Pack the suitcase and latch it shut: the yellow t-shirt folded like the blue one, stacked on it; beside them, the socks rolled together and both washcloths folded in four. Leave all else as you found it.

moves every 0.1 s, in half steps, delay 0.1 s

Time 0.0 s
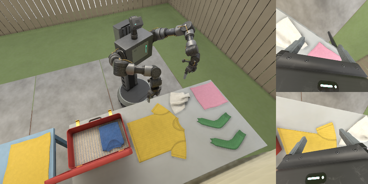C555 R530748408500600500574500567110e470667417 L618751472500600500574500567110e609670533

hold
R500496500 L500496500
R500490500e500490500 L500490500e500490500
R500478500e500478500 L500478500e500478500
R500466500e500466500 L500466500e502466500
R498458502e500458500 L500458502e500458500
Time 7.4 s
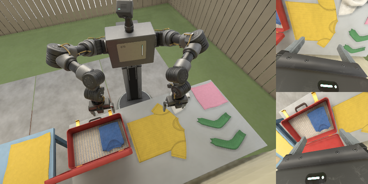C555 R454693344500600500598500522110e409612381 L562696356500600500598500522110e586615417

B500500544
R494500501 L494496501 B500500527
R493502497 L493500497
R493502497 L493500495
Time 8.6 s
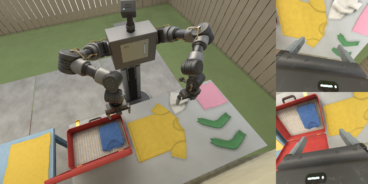C555 R470693342500600500595500532110e419612375 L576696366500600500595500532110e592615426

R503502505500496500500 L497502507500504500500
R508508510500490500494 L491506515500510500494
R514514515500482500500 L483512525500518500500
R517520519500476500490 L478518532500524500491
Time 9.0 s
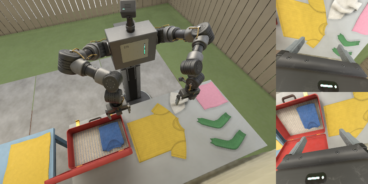C555 R471694344500600500593500536104e419613375 L575697368500600500596500528104e593615427

R518526522500472500500 L472524540500528500500
R520532524500468500495 L472528542500532500495
R522538524500466500500 L470534543500534500500
R522542524500464500494 L470538541500534500495
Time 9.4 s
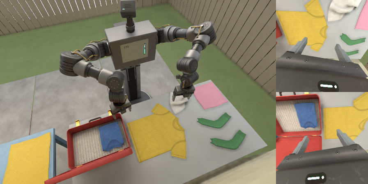C555 R474699347500600500585500552094e420614374 L570701375500600500599500511093e597615429

R518544524500466500500 L470542539500534502500e512510502
R516544521500466498495 L473544538502534502495
R514550521500466500500e514518490 L475546538502534500500
R515552519500464500495e518518491 L475548536500534500495
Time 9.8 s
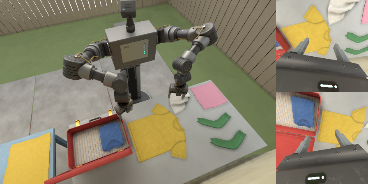C555 R478708352500600500570500571083e423618372 L564709383500600500599500486083e599617429

R515554519500464500500 L475552536500534500500
R513556519500466500495 L475554534500534500494
R513556517500466500500 L476554530500534500500
R511560516500466500495 L476556528500534500495
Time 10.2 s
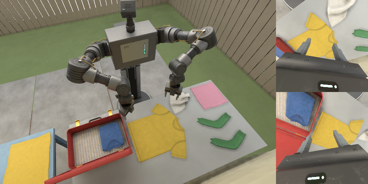C555 R481720356500600500548500588073e428625369 L558721391500600500592500460072e600624426

R509562516500466498500 L478560529500534500500
R505562515500466498494 L479562527500534500495e492536478
R506564513500466500500 L481564527500534500500e490536478
R506566513500466500495 L479564525500534502495e488536479
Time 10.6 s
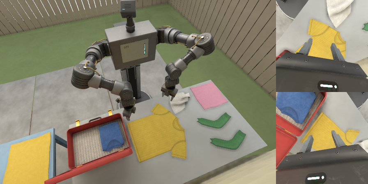C555 R483733359500600500525500597062e431632366 L554733396500600500580500439062e598631422

R504568511500466500500 L481566523500534500500e486544477
R502566511498466500495 L484566521500534500495e486550477
R502568509498466500500e510554490 L482566519500534500500e486552477
R500570510500466500497e506564489 L484568519500534500496e491562482
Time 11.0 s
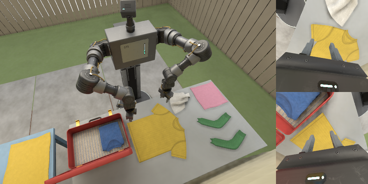C555 R484745361500600500504500600052e434639365 L551745400500600500565500424052e596638418

R499574508500470500500e508564491 L485570517500530500500
R499574506500474500500e501564492 L485574515500526500500e494574487
R499580506500478498500e495582495 L487580514500522500500e500594492
R495586505500480500497 L489586514500520500497
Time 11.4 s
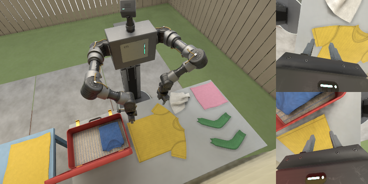C555 R484761363500600500481500598049e436656363 L547762404500600500546500411048e594656414

R495584505498484500500e500578502 L490584510500516500500e498586500
R497574504498486500500e495576503 L490576508498514500500e492568500
R495558503500490500500 L493558507498510500500
R496540501500492500500 L495538505500508500500
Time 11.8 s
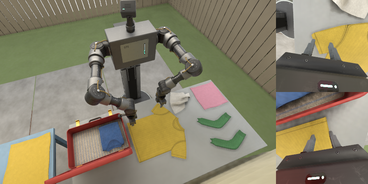C555 R483776364500600500471500596046e435668363 L545776406500600500536500407045e593669414

R500520502 L498520502
R500508502 L500508502500502502500
hold
hold
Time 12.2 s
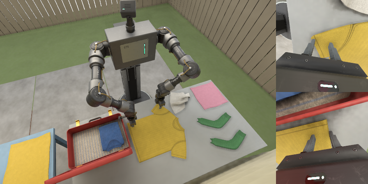C555 R483782364500600500467500594046e436673363 L545782406500600500532500405045e592673415

hold
R500504498 L500504498
R501512494 L501514496500500498500
R501520494 L501520496
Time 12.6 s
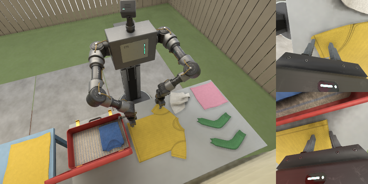C555 R483782364500600500467500595046e436673363 L545782406500600500533500405045e592673415

R501520494 L501520496
R501516496 L500514498
R500510498 L500510500
R500506500 L500506500498500500497
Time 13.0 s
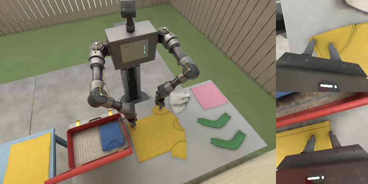C555 R483786363500600500467500595046e437676364 L545786406500600500532500405045e591676415

R500506502500500500497 L500506500500500500509
hold
hold
hold
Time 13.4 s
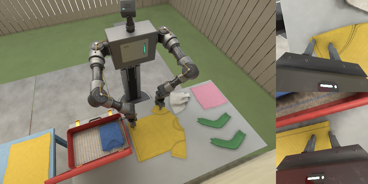C555 R483786363500600500467500595043e437677364 L545786406500600500532500405044e590677415

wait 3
R500504500500500500503
hold
R500506500502500500496 L502504500500500500495
hold
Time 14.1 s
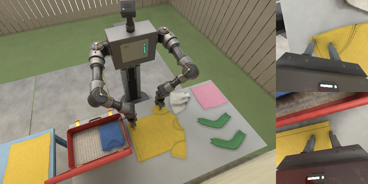C555 R483786363500600499467501595042e437677364 L545786406500600500532500405044e591677415

hold
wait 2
R498504502
R498504502500500500494 L502504498500500500494
hold
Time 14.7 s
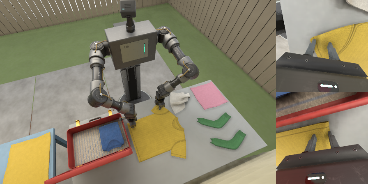C555 R483786363500600500467501595039e436677364 L545786406500600500532500405039e591677415

R500506502 L500506500
hold
R500506502502500500495 L502504500500498500495
hold
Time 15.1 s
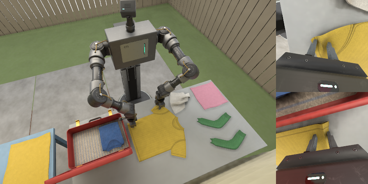C555 R483786363501600499467501595033e436677364 L545786406500600500532500405033e591677415

R498506500 L502504498500500500497
hold
R498504500 L502506500
hold
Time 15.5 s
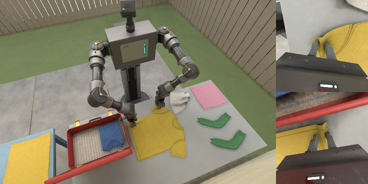C555 R483786363501600499467501595028e436677364 L545786406500600500533500405026e591677415

R498506500
hold
L502504500500500498503
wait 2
L500506500
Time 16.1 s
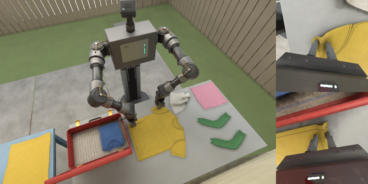C555 R483786363501600500467501595028e436677364 L545786406500600500533500405029e591677415

L500506498500500500497
hold
hold
L502504500
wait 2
L502506500
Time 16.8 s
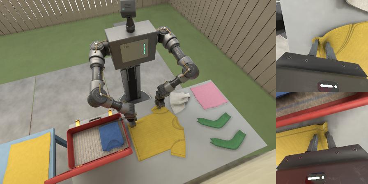C555 R483786363501600499467501595028e436677364 L545786406500600500532500405026e591677415

L502506500500500500503
hold
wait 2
L502504500500500498497
hold
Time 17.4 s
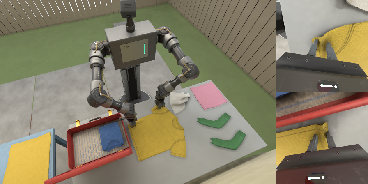C555 R483786363501600499467501595028e436677364 L545786406500600500532500405029e591677415

L500506498
hold
hold
hold
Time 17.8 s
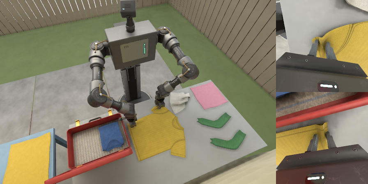C555 R483786363501600499467501595028e436677364 L545786406501600500532500405026e590677415

L502504498500500500503
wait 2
L500506500
L500506500500500500497
hold
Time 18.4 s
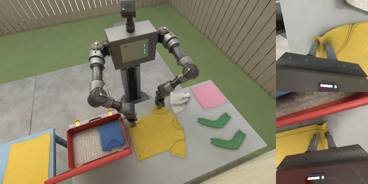C555 R483786363501600499467501595028e436677364 L545786406500600500532500405029e591677415

hold
L502504498
hold
hold
L500506500
L500506500500498500503
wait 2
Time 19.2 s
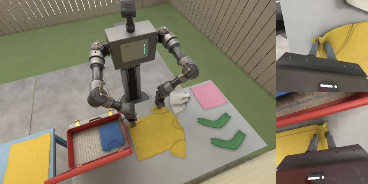C555 R483786363501600499467501595028e436677364 L545786406500600500532500405026e591677415

L502504498500500500497
hold
hold
L500506500
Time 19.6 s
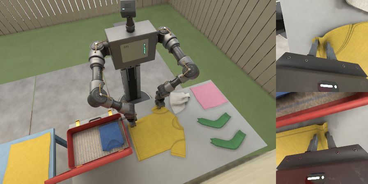C555 R483786363501600499467501595028e436677364 L545786406500600500533500406026e591677415

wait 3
R498506500502500500494 L500504500500500500497
hold
hold
L502506498
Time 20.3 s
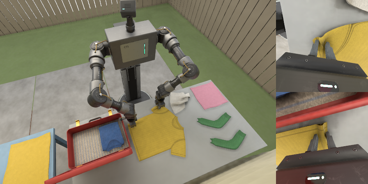C555 R483786363501600500467500595022e436677364 L545786406500600500533500406023e591677415

R498506502500500502500
hold
hold
hold
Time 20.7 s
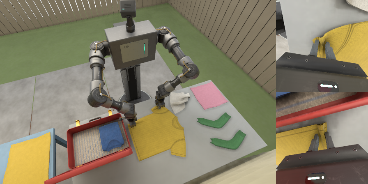C555 R483786363500600499467501595022e436677364 L545786406500600500533500406023e591677415

L500504500
hold
hold
L502506498
hold
hold
hold
L502504500
hold
hold
L500506498
hold
hold
L502504498
hold
hold
L500506500
hold
hold
L500504498
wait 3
L502506500
hold
hold
L500504498
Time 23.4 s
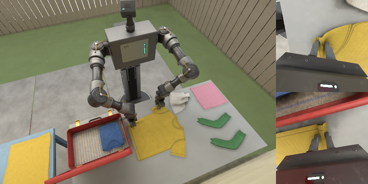C555 R483786363500600499467501595022e436677364 L545786406500600500533500406023e591677415

hold
hold
L500506500
hold
hold
L502504498
hold
hold
L500506500
hold
L500504500
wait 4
R498506502502500500494 L500506500500500498494
hold
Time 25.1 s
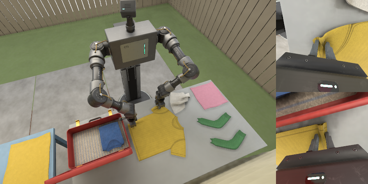C555 R483786363500600499467501594022e436677364 L545786406500600500533500406023e591677415

hold
hold
L502504498
hold
R500506500500500500494 L500506498500500500494
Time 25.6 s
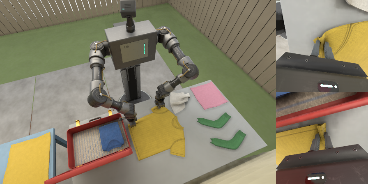C555 R483786363501600500467501594017e436677364 L545786406501600500533500405017e591677415

hold
hold
hold
R498506502502500500497 L500504500500500500497
R498506502502500500504 L500504500500500500504
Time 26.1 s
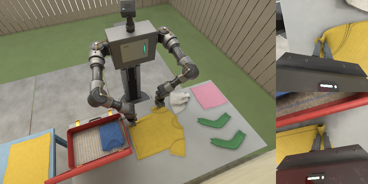C555 R483786363501600499467501594011e436677364 L545786406501600500533500405011e591677415

hold
L502506498
R498506500500500502490 L502506498500500500490
hold
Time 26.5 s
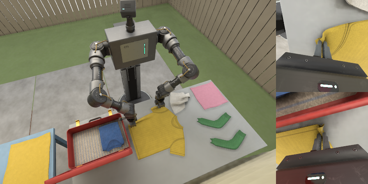C555 R483786363501600500467501594004e436677364 L545786406500600500532500405003e591677415

hold
R500506500502500500500 L500504500
hold
L500506500
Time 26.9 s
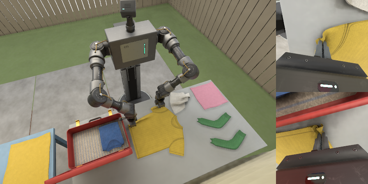C555 R483786363500600500467500594003e436677364 L545786406500600500532499405003e591677415

hold
R498504500
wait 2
R500502500 L502496498
R500496500 L503484494
R500488498 L506468491
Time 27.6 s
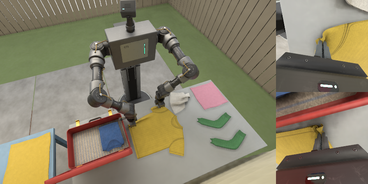C555 R483786363500600500467500594003e436677364 L545786406501600500532499405003e591676415

R498480498 L506456489
R498474500 L506444489502500500500
R500470500 L506436489
R500466500 L507432487e510440500
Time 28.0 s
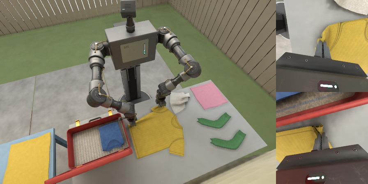C555 R483782363500600500467500595003e435673363 L546776403500600500533500405003e594668415

R500464500500500502500 L507434487
R500462502 L505434485
R499460506 L505432485
R497458507 L507432483
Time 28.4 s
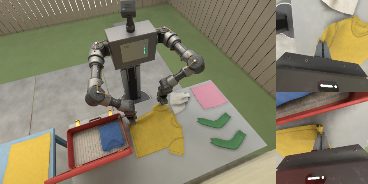C555 R483774363500600500467500595003e434668363 L547762400500600500533500405003e595656415

R496458511 L507432483
R495456513 L505434485e506442509
R495454513e493464497 L505434487
R495450513e490460498 L504432489
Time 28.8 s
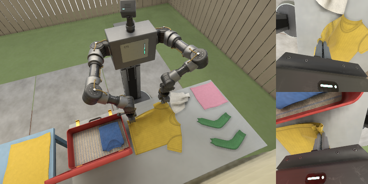C555 R482766365500600500467500595003e432661362 L549749397500600500533500405003e596645417

R495450513e492462500 L503432493
R495448515e488458500 L501432496
R493444513 L500432500
R495440513 L499432504
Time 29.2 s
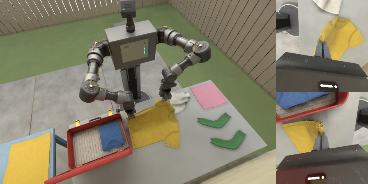C555 R482757367500600500467500595003e430655362 L549736396500600500533500405003e597637419

R495436513 L499432506
R495432513 L499432508
R495428513 L497430507
R495428513 L496432509
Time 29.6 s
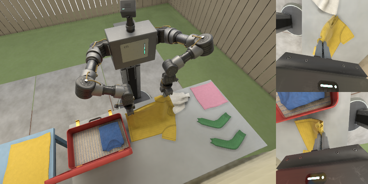C555 R480742370500600500467500595003e427644363 L549721397500600500533500405003e598625424

R495428515 L496432509e499450526
R495430517e487444514 L496434511e499450528
R495432517e487444516 L495434513e499454528
R492434519e487448516 L495436515e499458526
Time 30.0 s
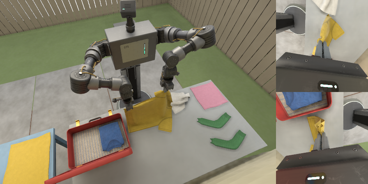C555 R479727373500600499467500595003e424633366 L548707399500600500533500405003e598615430

R492436521 L495438515e499458526
R491438525e486448520 L495440517e499460528
R491440527e489436526 L492440521e498462530
R490442531e488436530 L491440527e498462530
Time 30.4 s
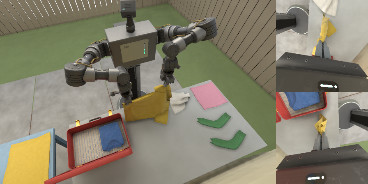C555 R478715378500600499467500595003e421622370 L547695402500600500533500405003e597607435

R489440535e485444528 L490440531e498458534
R489444539e481456525 L489444535e492448543
R486444540e479458525 L487444538e489444549
R484446542e479460527 L484444542e494454546
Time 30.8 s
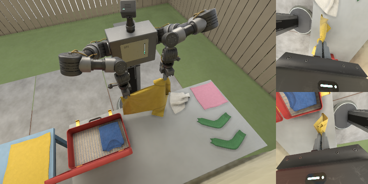C555 R476703385500600499467500595003e418611376 L545683408500600500533500405003e596597444

R484446544e478460529 L484446544e499464540
R486452542e481464527 L486452542e499472536
R489458537e483468525 L487458536e500474533
R491470529 L491470529e500482524
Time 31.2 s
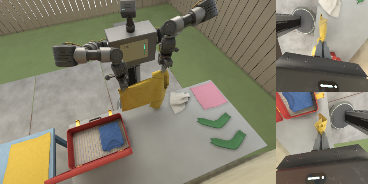C555 R473692393500600499467501595003e414604381 L542672417500600500533500405003e595591451

R492480519 L492480519e501488516
R496490509 L496490509
hold
hold
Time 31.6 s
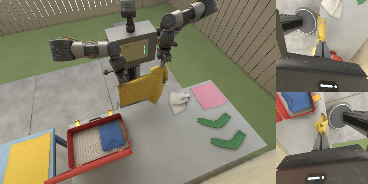C555 R471689397500600500467500595003e413602383 L541669420500600500533500405003e595589453

R500500500
hold
hold
hold
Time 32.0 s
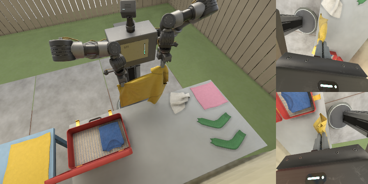C555 R471689397500600500467500595003e413602383 L541669420500600500533500405003e595589453

hold
hold
hold
hold
